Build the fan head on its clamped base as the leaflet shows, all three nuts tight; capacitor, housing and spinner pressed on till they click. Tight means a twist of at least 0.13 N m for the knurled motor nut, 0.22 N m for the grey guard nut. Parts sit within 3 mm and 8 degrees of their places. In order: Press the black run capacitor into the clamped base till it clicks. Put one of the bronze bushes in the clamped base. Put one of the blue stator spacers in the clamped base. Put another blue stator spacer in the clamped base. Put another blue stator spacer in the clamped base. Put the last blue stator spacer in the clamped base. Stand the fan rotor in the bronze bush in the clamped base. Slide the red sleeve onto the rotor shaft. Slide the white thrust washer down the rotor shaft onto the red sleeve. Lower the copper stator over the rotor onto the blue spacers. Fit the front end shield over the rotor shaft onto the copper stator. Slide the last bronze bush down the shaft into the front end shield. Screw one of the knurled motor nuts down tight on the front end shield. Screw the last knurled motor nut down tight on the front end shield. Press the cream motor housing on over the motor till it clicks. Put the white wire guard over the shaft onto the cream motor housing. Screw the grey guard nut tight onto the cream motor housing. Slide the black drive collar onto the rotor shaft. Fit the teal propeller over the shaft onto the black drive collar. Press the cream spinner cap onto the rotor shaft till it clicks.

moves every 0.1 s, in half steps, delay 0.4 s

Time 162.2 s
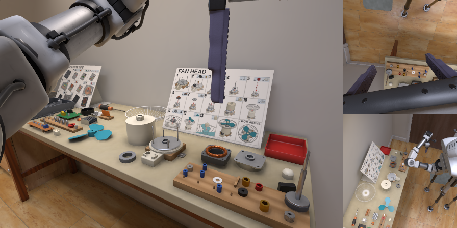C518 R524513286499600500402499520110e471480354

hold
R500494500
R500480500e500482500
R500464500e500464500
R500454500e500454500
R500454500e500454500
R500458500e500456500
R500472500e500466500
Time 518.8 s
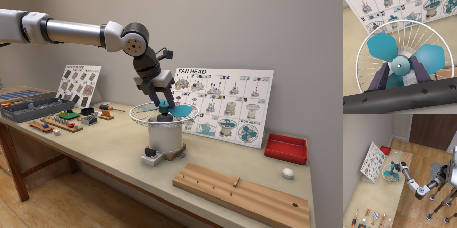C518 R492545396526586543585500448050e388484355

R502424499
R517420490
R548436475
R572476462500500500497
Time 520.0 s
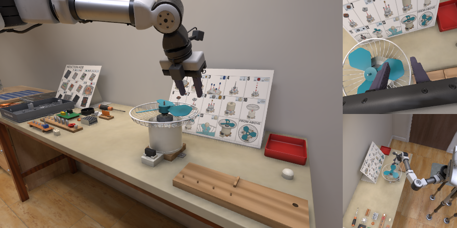C518 R515535384526587543585500448046e410476359

R585556452
R586556454500502500495
R588556453
R588556453
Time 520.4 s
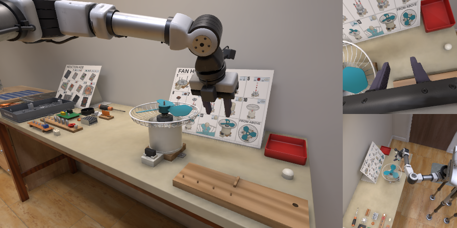C518 R534547374526587543585500448046e431482361

R585556452
R581554457500500500497
R574554465
R560546476
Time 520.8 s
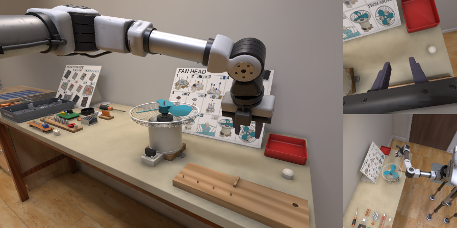C518 R553559364526587542585500447041e451490358

R540536489501500497500
R520522498
R505510502
hold
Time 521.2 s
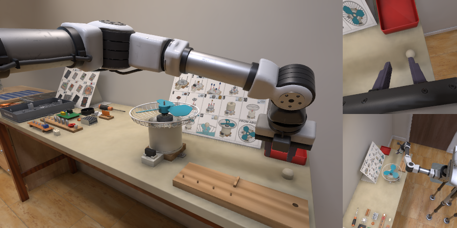C518 R570571355525587542585501448038e470499351

R500500500
hold
R502504503
R505514509
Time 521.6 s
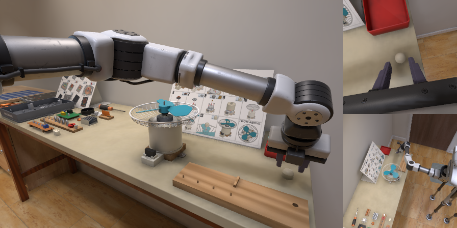C518 R576576354526587543585500448038e475503347

R507524512
R510528513
R510526513
R507524512
R505518509
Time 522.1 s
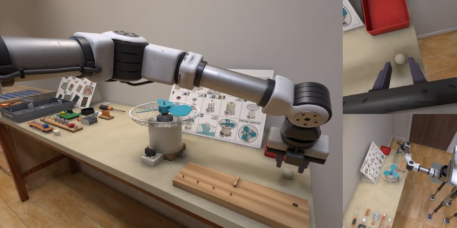C518 R576578354526587543585500448038e475504347

R503508505
hold
hold
R500500500500500500462
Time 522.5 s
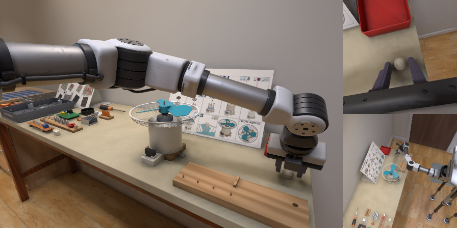C518 R578583357526587543585500448038e477508346

hold
hold
hold
hold
hold
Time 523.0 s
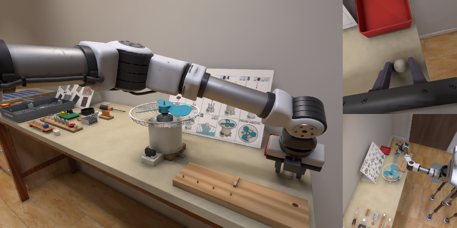C518 R578584358526587543585500448038e477509346

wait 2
R500482500
R500462500
R498436501
R494416501
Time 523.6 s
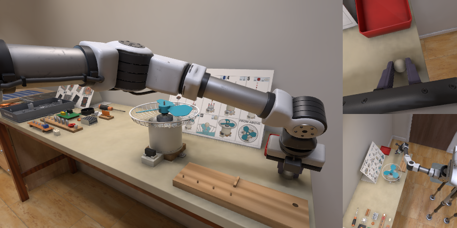C518 R578584358526587543585500448026e477509346

R479404507
R459406516e456436524
R434422526
R414440530
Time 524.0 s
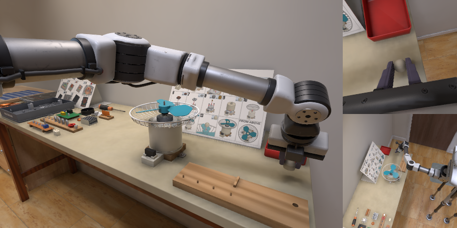C518 R578574358527586543585500447026e476505347

R402456534
R399464536
R399466536
R397466537
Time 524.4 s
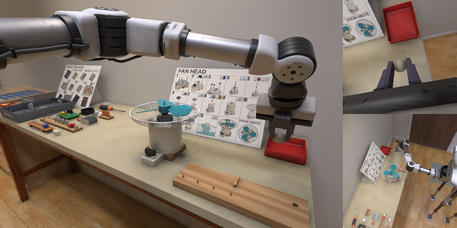C518 R567556361527586543585500447026e467492352

R397466537
R398466539
R400466538
R399466536
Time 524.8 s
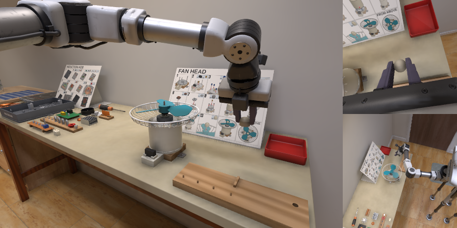C518 R546548369527586543585500447026e445484359

R397466537
R397466537
R397466537
R401470537
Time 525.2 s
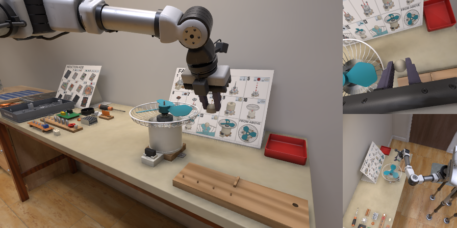C518 R524540376527586543585500447026e423479361

R410482537
R425500533
R454518524
R481526515
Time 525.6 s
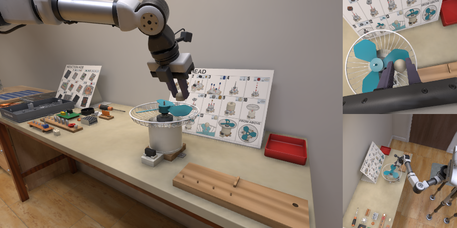C518 R502533384527586543585500447026e400476357

R497518506
R499508503
hold
hold
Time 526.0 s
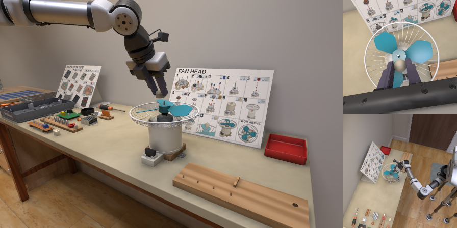C518 R489534390527587542585500447026e385477351

R508500509
R513500520
R516500525
R513502523
R508506514
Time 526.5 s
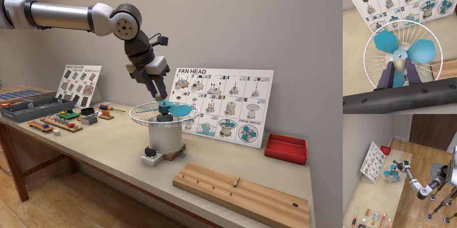C518 R489536391526587543585500447026e385478352

R503508505
R500510500
R499512498
R500512500
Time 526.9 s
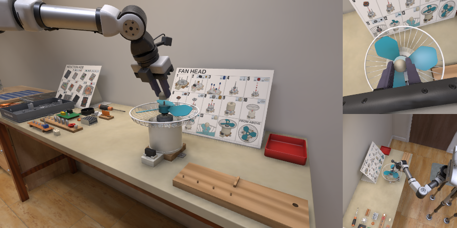C518 R492536395526587542585500447026e388479354

R500510500
hold
hold
hold
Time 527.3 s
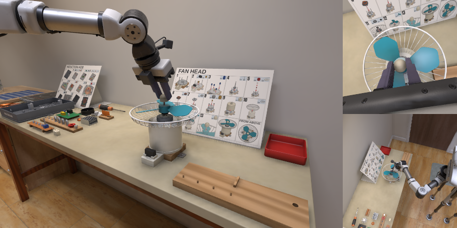C518 R492538396526587543585500447026e388480354

R500508500
R500518500
R500522500
R500520500
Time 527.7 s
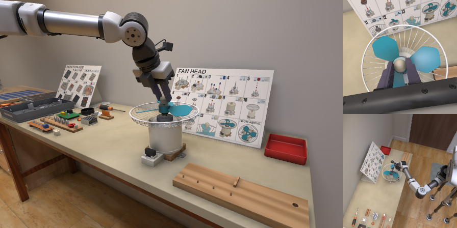C518 R492539396526587543585500447026e388481354

R500520500
hold
hold
R500506500
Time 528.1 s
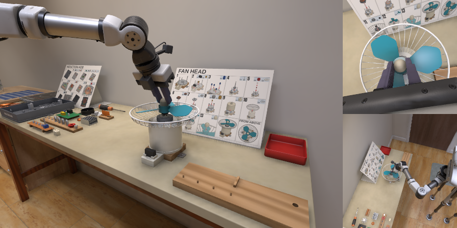C518 R492541396527586543585500447026e388482355

R498492501
R501490502
hold
hold
hold
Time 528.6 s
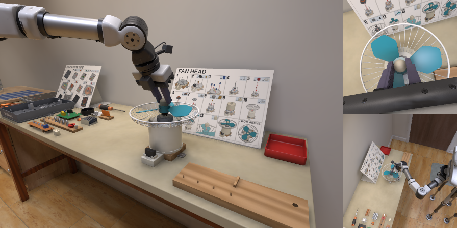C518 R492541395527586543585500447026e388482354

R499498498
R499504498502500499512
hold
hold
hold
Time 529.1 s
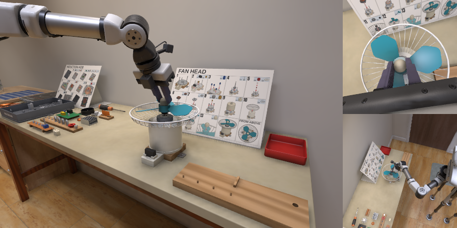C518 R492541396526587542585500447026e389481354

hold
hold
R500500500
R500490500
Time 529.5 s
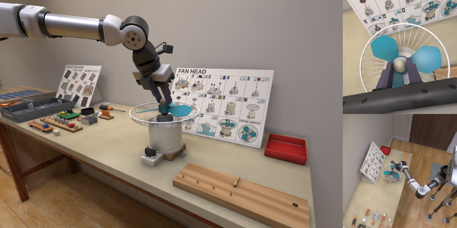C518 R492541396526586543585500447035e388482354

R498476497
R489462485
R481452470
R472448454
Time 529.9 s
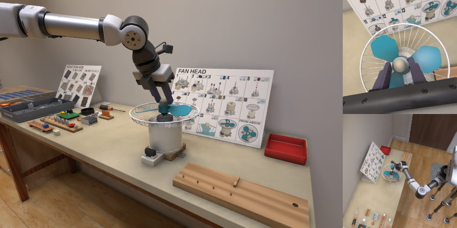C518 R492541396526586543585500447038e388482354

R465448446
R468454447
R473462456e472508486
R480472468498500501500e479520496
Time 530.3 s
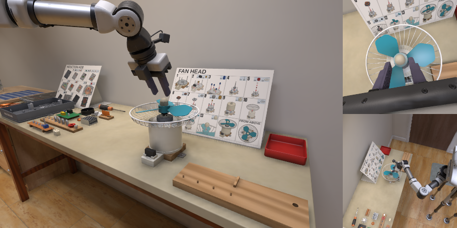C518 R489532391526586543585500447038e386478352

R488482479
R494490490
hold
hold
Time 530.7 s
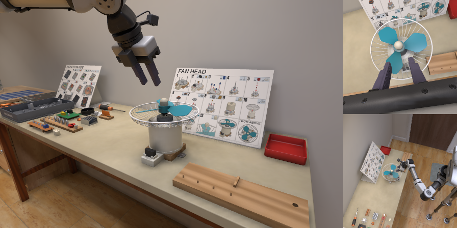C518 R483523381526586543585500447038e378474347

hold
hold
hold
hold
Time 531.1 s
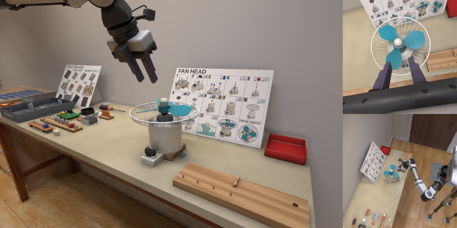C518 R481521379526587543585500447038e376475346

hold
hold
hold
hold
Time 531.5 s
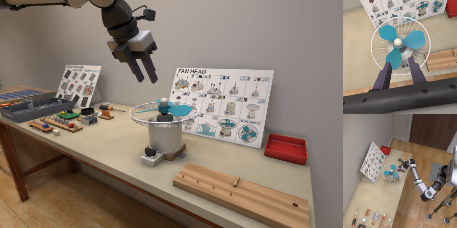C518 R481521379526587543585500447038e376475346

hold
hold
hold
hold
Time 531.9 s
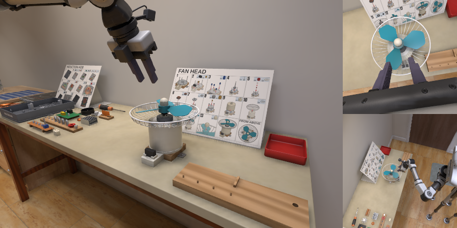C518 R482521379526587543585500447038e376475346

done
